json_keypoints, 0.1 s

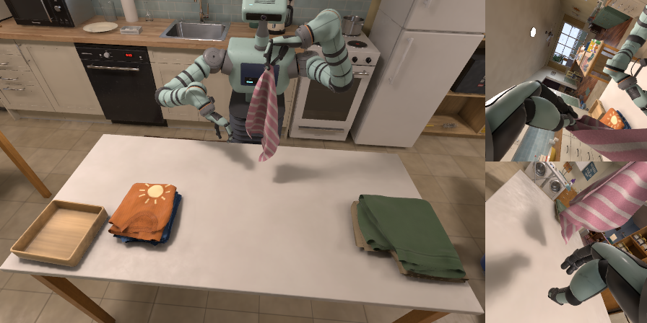R 531 -126 968, 15 14 -98, 49 85 19, 36, tips 13 16 104, 17 65 105, 3 65 105. L 552 24 1283, 37 -40 -84, 2 91 -42, 0, tips 11 -36 104, 18 -38 104, 3 -37 105. Base. Camera 1323 -4 1610, -72 -4 -70, -8 100 2
{"right": {"points": [513.1, -142.0, 1086.0, 517.1, -149.3, 963.1, 544.8, -101.8, 973.9], "thumb": [13.1, 16.2, 104.5], "index": [17.5, 64.5, 105.3], "middle": [3.1, 65.0, 105.2]}, "left": {"points": [507.9, 72.4, 1383.4, 552.1, 33.1, 1278.5, 551.7, 15.0, 1287.0], "thumb": [10.8, -36.0, 104.2], "index": [17.7, -37.6, 103.9], "middle": [3.3, -37.2, 104.8]}, "base": [0.0, 0.0, 0.000]}

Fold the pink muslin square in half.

{"right": {"points": [496.1, -142.6, 1091.8, 510.3, -147.7, 969.5, 531.5, -97.5, 982.7], "thumb": [12.3, 14.7, 104.3], "index": [17.4, 63.5, 105.3], "middle": [3.1, 63.4, 105.2]}, "left": {"points": [508.0, 72.3, 1383.3, 552.2, 33.0, 1278.4, 551.7, 14.9, 1286.9], "thumb": [17.7, -69.4, 83.8], "index": [14.7, -16.9, 91.3], "middle": [4.7, -26.6, 97.9]}, "base": [0.0, -0.1, 0.000]}
